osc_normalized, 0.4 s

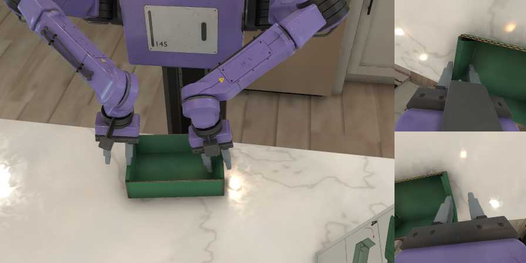R 519 -99 80, 3 -12 -99, 15 -98 12, 37. L 476 134 34, -2 19 -98, 13 -97 -19, 35. Base. Camera 1260 197 928, -70 -10 -71, -12 99 -2

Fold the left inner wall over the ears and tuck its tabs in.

[0.002, 0.001, 0.000, 0.000, 0.000, 0.000, 0.19, -0.007, 0.024, 0.010, 0.003, -0.006, 0.000, 0.54, 0.000, 0.000, -0.001]
